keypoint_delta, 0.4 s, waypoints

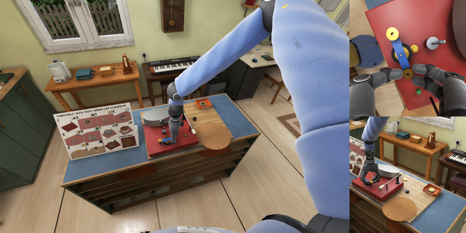R -6 737 526, -4 100 0, 9 0 100, 20, tips 0 -22 159, 15 19 161, -15 20 160. Base. Head -7 46. Camera 1686, 0 72 69, 100 0 0

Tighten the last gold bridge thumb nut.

R501501500493500508507500496t500498500i500496500m500492500 B500500500
